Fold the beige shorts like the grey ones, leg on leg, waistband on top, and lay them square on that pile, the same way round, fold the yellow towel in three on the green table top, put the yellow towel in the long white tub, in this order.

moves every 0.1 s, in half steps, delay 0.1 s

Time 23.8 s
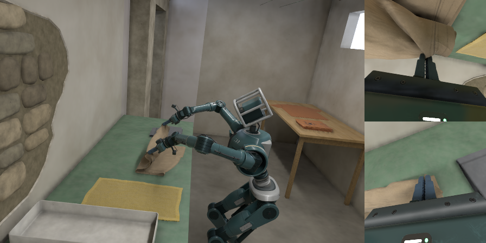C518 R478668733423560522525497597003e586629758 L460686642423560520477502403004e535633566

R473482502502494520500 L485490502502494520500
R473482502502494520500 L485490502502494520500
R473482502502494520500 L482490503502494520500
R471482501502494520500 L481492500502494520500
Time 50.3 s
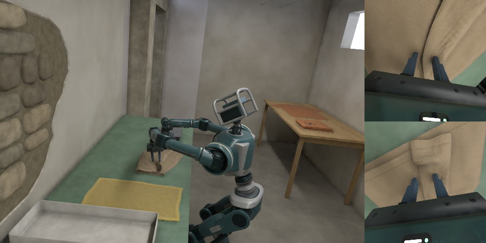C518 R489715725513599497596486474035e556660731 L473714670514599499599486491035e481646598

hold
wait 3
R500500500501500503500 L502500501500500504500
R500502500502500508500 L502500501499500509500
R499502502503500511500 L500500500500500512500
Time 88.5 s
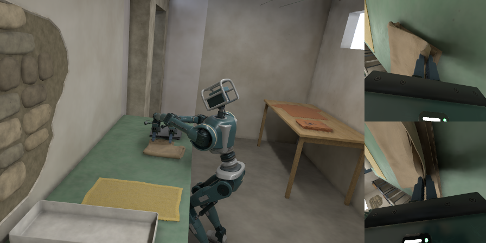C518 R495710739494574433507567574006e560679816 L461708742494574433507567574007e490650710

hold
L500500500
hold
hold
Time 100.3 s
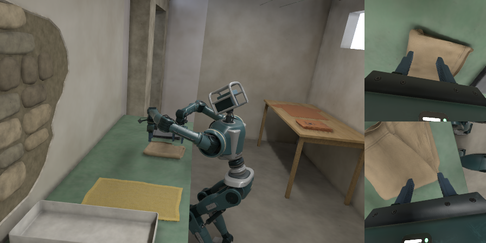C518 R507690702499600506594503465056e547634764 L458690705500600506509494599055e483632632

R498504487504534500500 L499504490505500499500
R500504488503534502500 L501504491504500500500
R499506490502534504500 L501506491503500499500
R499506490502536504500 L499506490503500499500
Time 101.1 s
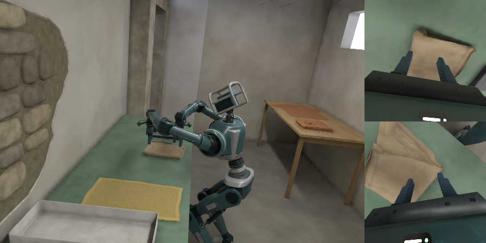C518 R507692698500599511564509423056e544631756 L458692701501599511509489599058e483634624

R498510492502534504500 L500510493503500499500
R498510492504534505500 L499512495
R498512492503534507500 L500512493504500500500
R498514492501534505500 L501512494
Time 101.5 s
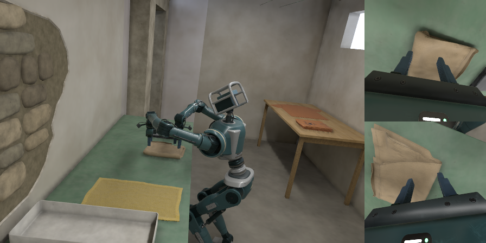C518 R506694696500599514542512410056e544631753 L458695700502599513509487599058e482636622

R497512493502534504500 L500512496
R497512493502536504500 L500514496503500499500
R499514495502536504500 L500514496
R499514495502534504503 L500514496503500499500
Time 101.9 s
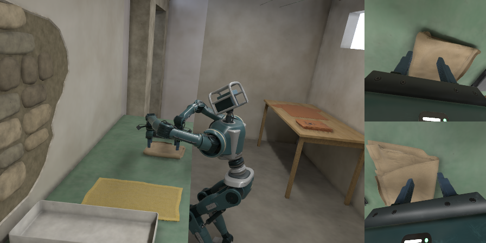C518 R505697694501599515516515402056e543630750 L458697698502599515509485598058e482637620

R498514496502534504500 L501514498
R498514496504532505500 L501514498503500499500
R499510497502520504500 L500508500
L498502499502500501500
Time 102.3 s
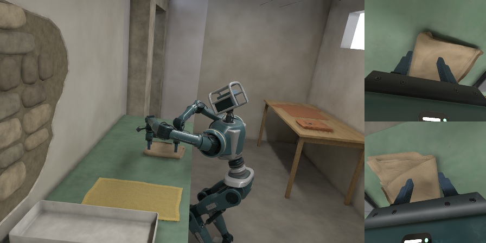C518 R505700693502598517492518402059e542631747 L458700698502599517508483598058e482639618

L499500502
hold
L500500500
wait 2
R499506495 L499508497
R498514487 L501516494
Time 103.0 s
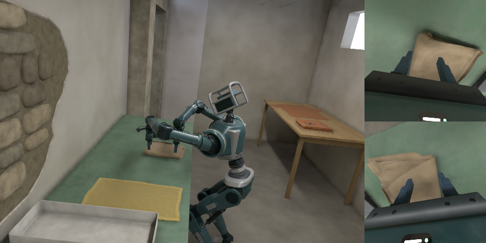C518 R505700694501598517491517402059e542631747 L458700698502598517509482598058e482639618

R498522487 L500522493
R499524490 L500524496
R500526496 L501526498e499502502
R501528498 L501526498
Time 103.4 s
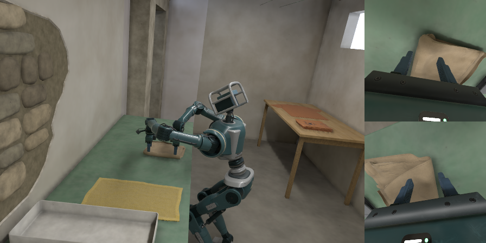C518 R505704691501598517491518402059e541633745 L458705697502598517509482598058e482641617

R500528500 L500524500
R498526499 L498524499
R500522500 L500520500
R500518500 L500516500
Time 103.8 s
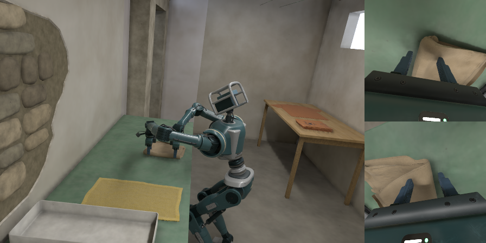C518 R505710691501598517491517402059e540636744 L458710697502598517509482598058e482642617

R500510500 L500510500
R500504500
hold
hold
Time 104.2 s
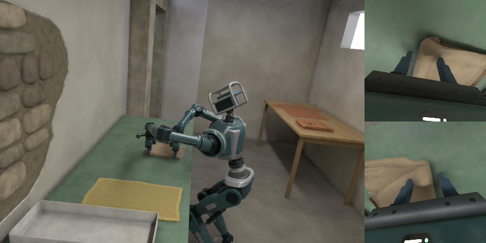C518 R505713691501598517491517402059e539637744 L458712697502598517509482598058e481643617

hold
R500502500 L500502500
R500504500 L500504500
R500506500 L500506500
R500506500 L500506500
R500504500 L500506500
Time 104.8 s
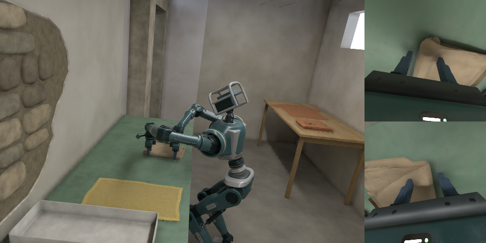C518 R505714691501598517491517402059e539637744 L458713697502598518509482598058e481643617

R500504500 L500506500
R500506500 L500506500
R500506500 L500506500
R500506500 L500506500
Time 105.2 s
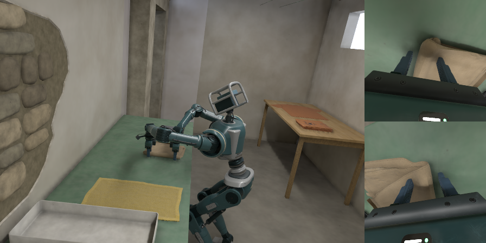C518 R505715691501598517491517402059e539638744 L458714697502598517509482598058e481644617

L500506500
R500504500 L500506500
R500506500 L500506500
R500506500
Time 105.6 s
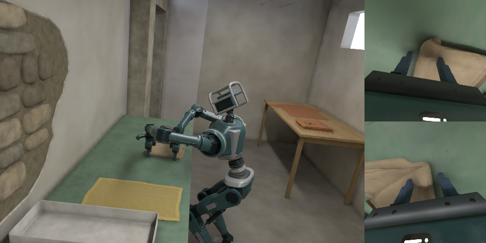C518 R505716691501598517491517402058e539638744 L458715697501598518509482598058e481644618

R500508500 L500508500
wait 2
R500508504501500498494 L501508503500500500494
R500508507501500498487 L500508507503500499487
R500508512503500499500 L501508510
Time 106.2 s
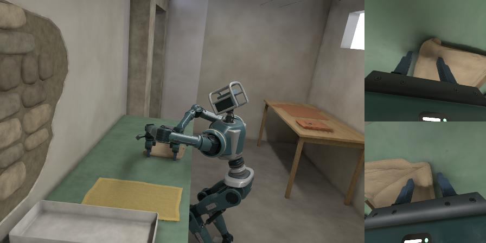C518 R505716691502599516492517402050e539639744 L458715697501599517509483598052e481644618

R499506513504500500493 L501506510505500499491
R501506514507500500500 L501506510507500500500
R500506512508500498493 L501506510508500498493
R502506513510500499500 L501506510510500499500
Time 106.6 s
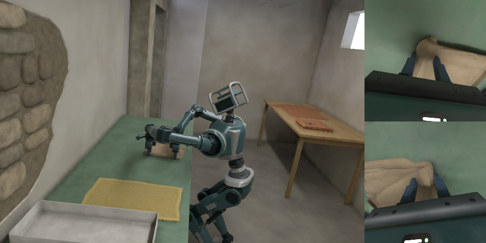C518 R505716693502598519491519402036e539638745 L458715698502598521509479597035e481645618

R500506512510500499493 L501506510508500498492
R501506514510500499500 L501506510505500499500
R500506512505500499492 L501506510503500499493
R501506514 L499504509
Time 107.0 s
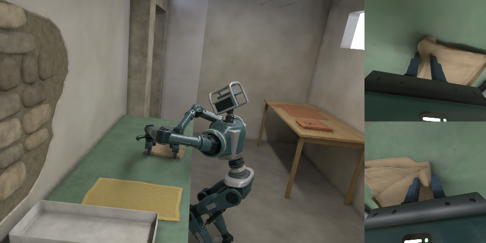C518 R505716694502597525491525403023e539638743 L458715700502597526508474596022e481646616

R500504512503500499492 L500504507498500499493
R501502510 L500504507
R501504510 L500504507
hold
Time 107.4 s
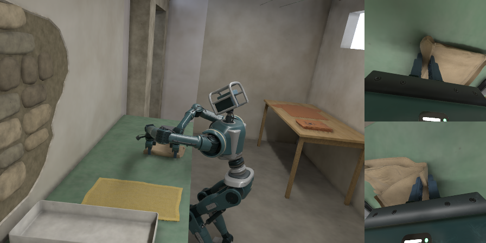C518 R505715696502597526492526404014e539637743 L459715702503597526508474596015e481646618

hold
R501504503500500500494 L499506502500500500494
hold
R501506505499500497495 L499506502500500500494
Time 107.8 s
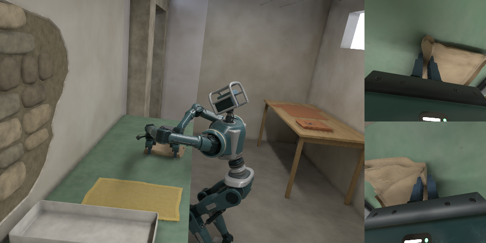C518 R505715696502597526491526404010e539637744 L459714702503597526508474596011e481646618

R500508504499500497495 L499508502500500500494
R501510503
hold
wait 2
R502506504 L499508502
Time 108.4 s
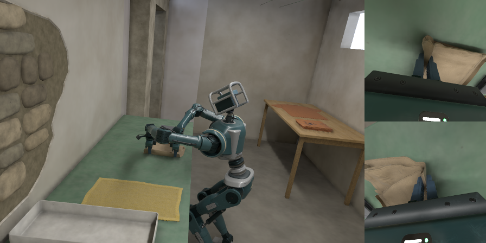C518 R505715697502597526492526404008e539637744 L459714702502596527509473596009e481646618

R501500505 L498502503
R500496507 L500496504
R500490507 L500494504
R502486508 L499490506
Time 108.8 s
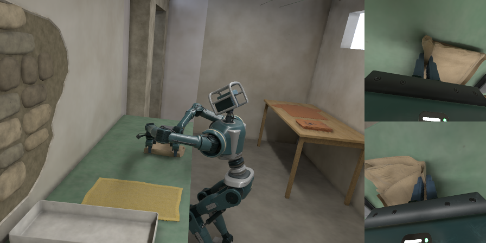C518 R505714698502597526492526404007e540636745 L459713703503596526508474596008e481645618

R502482508 L499484506
R502482508 L499480509
R501480510 L499478509
R501478510 L500478512499500502500
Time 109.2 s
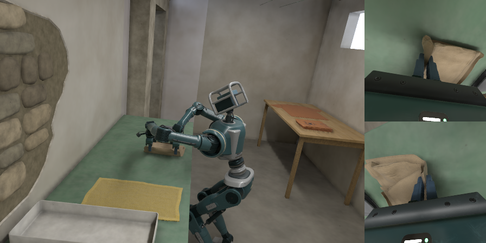C518 R506710699503597525492525404007e541634747 L459709705503597526508474596008e481644620

R500478512 L500478512
R502476513 L500476512500500500500
R502476515 L502476513
R502474515503500499500 L501474514
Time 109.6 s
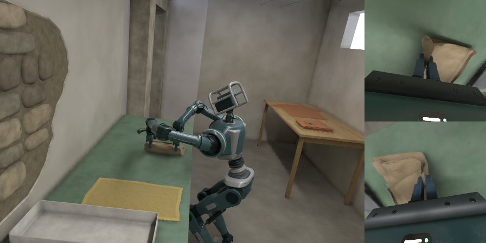C518 R506705702503597525492525404007e542631749 L459704707502597525509474596008e481642622

R500472519504500500500 L500472516503500499500
R500470519504500500500 L499470521504500500500
R501470522505500499500 L499470521504500500500
R500468523505498499500 L499470521504498500500
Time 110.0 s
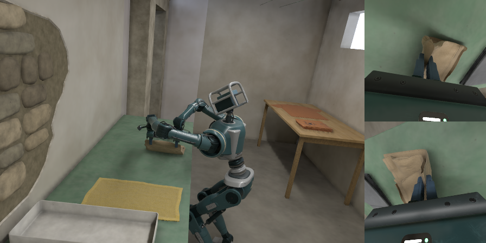C518 R506698706502596528492528404007e544628751 L459698711503596527509473596008e481640624

R499468525505498499500 L498468522505498499500
R501466526507500500500 L499466525507500500500
R500466528507500500500 L501466526507500500500
R500466528507498500500 L499468525507498500500
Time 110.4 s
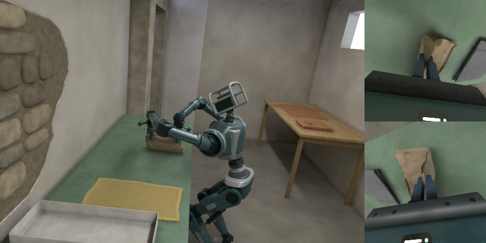C518 R506691711503595532492532406007e547624754 L459691716503595531508469595008e481638627

R499466529508498498500 L498466527509498501500
R499468529510498499500 L499466525509498501500
R500466528510498499500 L497466524509498501500
R500466528509498501500 L497468524507498500500e504486512
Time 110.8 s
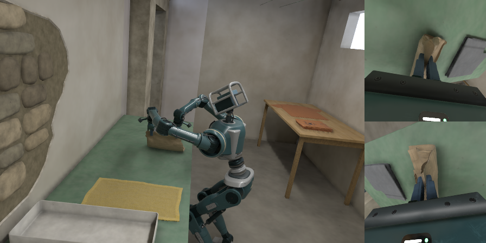C518 R506684718503593538494538408007e549621755 L459684721503593537506463593008e481637629

R498468527507498500500 L498470522507498500500
R498470527507498500500 L498470520509496501500
R497470524508496498500 L497470517510496499500
R496470523510494499500e516474493 L495470513509494501500
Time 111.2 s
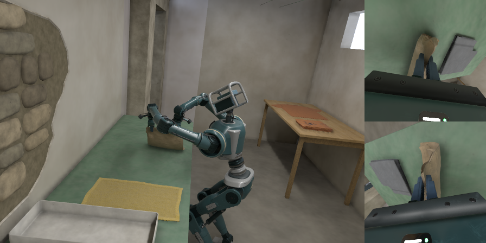C518 R505677723503591542496543410007e552617757 L459678726502591542504458591008e482634632

R496470523509492501500e522464487 L494470510509492501500
R496470523509490501500e520470493 L495468509509490501500
R495470525509488501500e516482500 L493468508509488501500
R492472528509488501500 L492470505509486501500
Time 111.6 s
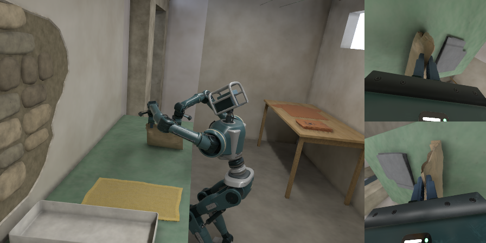C518 R504671728500588548502548412007e556612755 L458671728499588547499453588008e483633632

R492472528509486501500 L493474503509486501500
R490474529509484501500 L492474505509484501500
R489478531509484501500 L491478507509484501500
R488482532509484501500 L493482508509484501500
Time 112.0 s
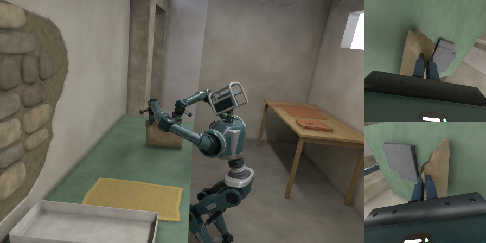C518 R502665735494584553511554416007e559609757 L456666729493585552489447584008e484631630

R488484535509484501500 L492484509508484502500
R487488537506484501500 L493488512508484502500
R488492539506484501500 L495490516506484501500
R485494545506484501500 L493494519505484503500
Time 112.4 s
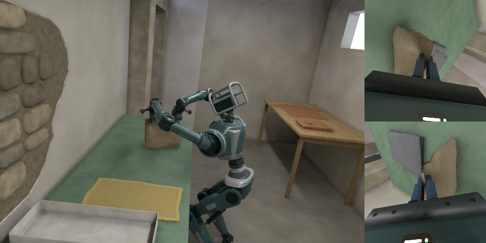C518 R500662742487582556520558421007e562608761 L455663731486582556480443579008e484629629

R485494549505482503500 L492494521505482503500
R484494551503482502500 L493494524506482501500
R483494552504482500500 L492492528506482501500
R480494556504482500500 L491494530503480502500
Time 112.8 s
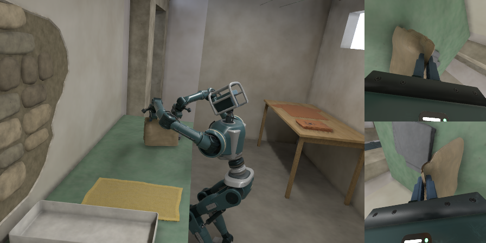C518 R496661753478580557529561426007e566609768 L453662736478580557471439574008e485627633

R480494560505482503500 L492496533503480502500
R480494560505482503500 L494496534503482502500
R478494559503480502500 L492496533505482503500
R477496561503480502500 L494494534505480503500
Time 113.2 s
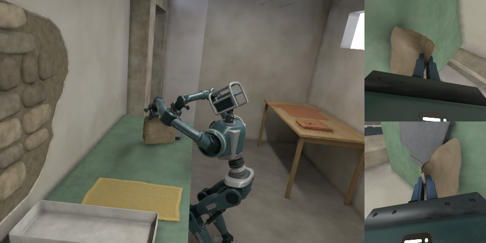C518 R492660766470577556538563433007e570611776 L452661743469578554462438568008e487624640

R477496561503482502500 L496494535503480502500e515482541
R478496559503482502500 L496496535501482503500e516484547
R479496558503482502500 L496498535502482504500e514490546
R479498555501482503500 L496498535503482502500e515494544
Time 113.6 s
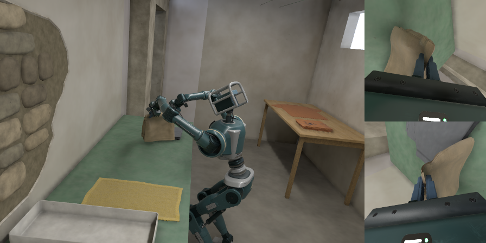C518 R488660779461576552546565440007e575614784 L450660751461577551454436561008e490621648

R478498552501484503500 L496498535503484502500
R479498550502484501500 L497498533502484501500
R480496549503486502500 L496500530502484501500
R481498547502486501500 L497498528502486501500
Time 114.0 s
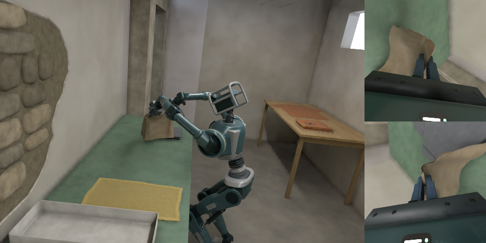C518 R483660790455575548553566446007e579618789 L450660758454575547448434554008e493621658

R483498541502488501500 L498498527501488503500
R490498524502492501500 L500500516501492503500
L500500504
hold
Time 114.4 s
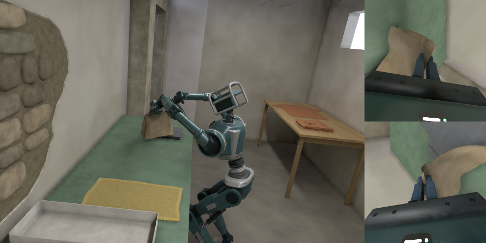C518 R480660798451575545556567451007e580621792 L449660763450575544445434550008e496621666

hold
hold
hold
hold
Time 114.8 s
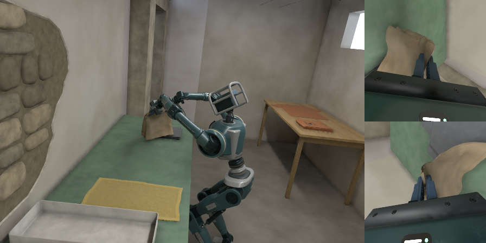C518 R480660797451575545556567451007e580621792 L449660763450575544445433550008e496621666

hold
hold
hold
hold
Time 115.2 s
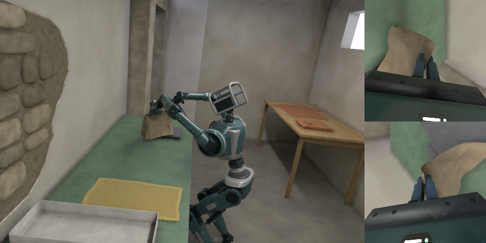C518 R480660797451575545556567451007e580621792 L449660763450575544445433550008e496621666

hold
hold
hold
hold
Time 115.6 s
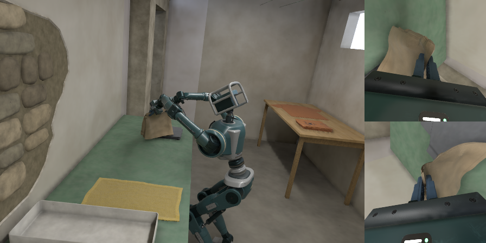C518 R480660797451575545556567451007e580621792 L449660763450575544445433550008e496621666

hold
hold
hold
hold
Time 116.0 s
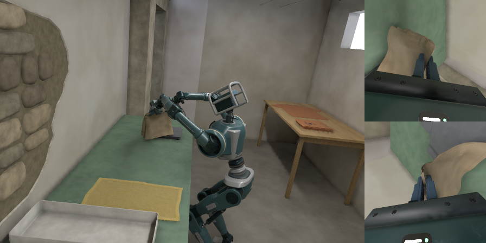C518 R480660797451575545556567451007e580621792 L449660763450575544445433550008e496621666

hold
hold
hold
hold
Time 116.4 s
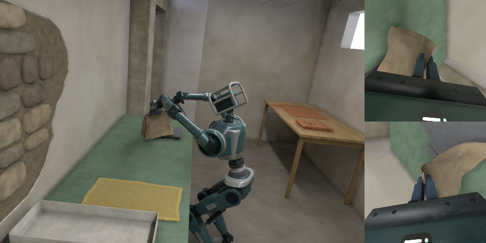C518 R480660797451575545556567451007e580621792 L449660763450575544445433550008e496621666

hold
R500492500499500502500 L500490500
R500484500 L500482500501500498500
R500478500 L500474500503500499500
R501476498 L501472498
R501474498 L501470498
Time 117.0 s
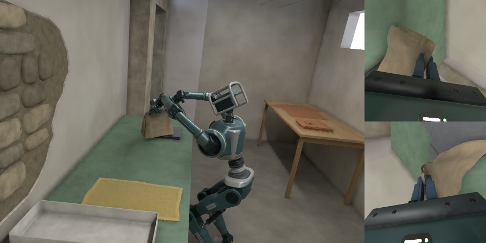C518 R480657797450575545555567450007e580621792 L449657763450575544445433550008e496621666

R500472500 L500472500
R500474500 L500476500
R502480501499500502500 L500480500
R500488500 L500486500
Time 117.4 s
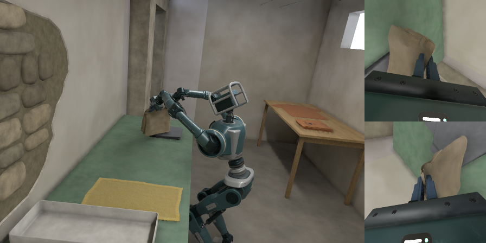C518 R480652797450575545555567450007e580619791 L449652763450575545445433550008e498619666

hold
R500500500
hold
hold
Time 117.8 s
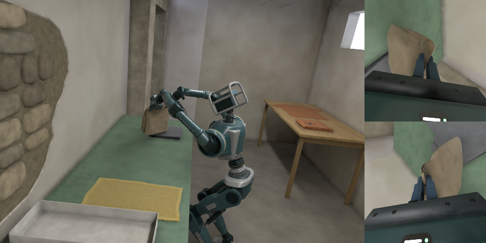C518 R480650797450574544555567450007e580619791 L449650763450574545445433550008e498619667

hold
hold
hold
hold
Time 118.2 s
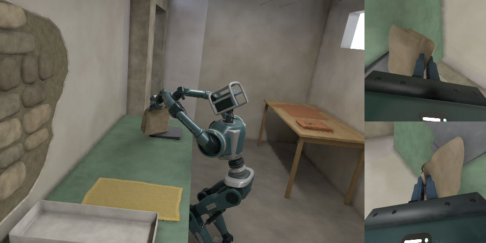C518 R480650797450574544555567450007e580619791 L449650763450574545445433550008e498619667

hold
hold
hold
hold
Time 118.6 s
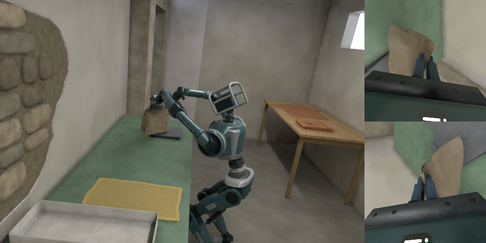C518 R480650797450574544555567450007e580619791 L449650763450574545445433550008e498619667

B500498501
B500496503
B501493504
B501491506
